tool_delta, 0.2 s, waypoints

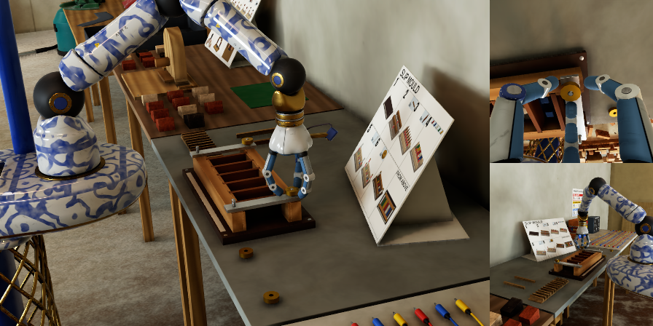R 58 689 1565, 0 100 0, -38 0 -92, 42, tips 0 -29 147, 25 15 146, -25 14 147. Base. Camera 1638, -2 37 93, 100 7 0

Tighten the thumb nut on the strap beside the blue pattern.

R499500500501500443501t500500500i500501500m500500500 B500500500
